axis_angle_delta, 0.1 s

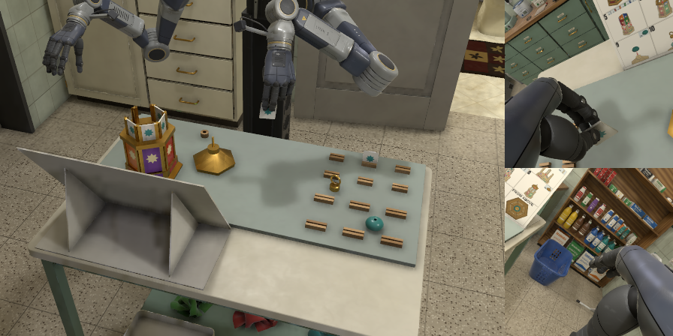R 421 -431 1004, 42 4 -90, 90 9 43, 96, tips 15 -12 123, 21 106 124, 4 106 125, -13 107 122, -28 104 102. L 455 199 1047, 7 -5 -100, -93 -35 -5, 0, tips 15 -41 123, 24 -52 125, 6 -52 125, -10 -42 56, -22 -42 50. Base. Camera 1598 583 1813, -73 -27 -63, -35 94 1

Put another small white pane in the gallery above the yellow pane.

right position: 0.0 0.0 0.0; rotation: 0.96 -0.12 0.26 0.1
left position: 1.6 -5.0 1.1; rotation: -0.35 -0.26 0.90 2.8; gripper: 0.0; thumb: 0.7 -4.4 -3.0; index: -0.6 2.3 -1.3; middle: -0.3 2.4 -1.7; ring: 0.0 0.1 0.1; little: 0.1 0.0 0.0
base: 0.0 0.0 0.0
